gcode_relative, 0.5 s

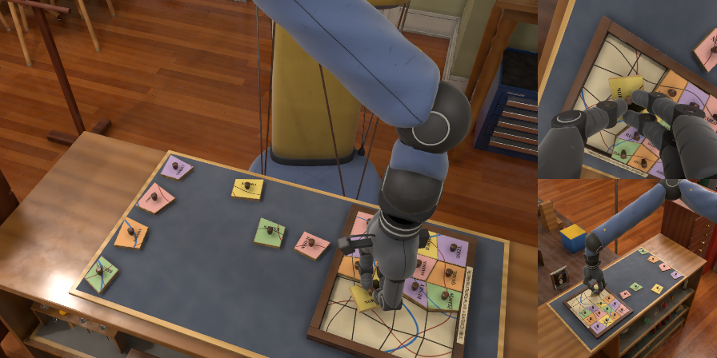R 885 -3 885, -1 -1 -100, -100 -8 1, 0, tips 0 -11 176, 15 15 178, -15 4 176. Base. Camera 1330 -193 1646, -68 1 -74, 1 100 0

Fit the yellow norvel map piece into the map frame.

G91 G1 X34.7 Y101.1 Z-11.7 A0.5 B0.0 C38.9 S0.0
M100 (index) 0.0 -1.1 -0.1
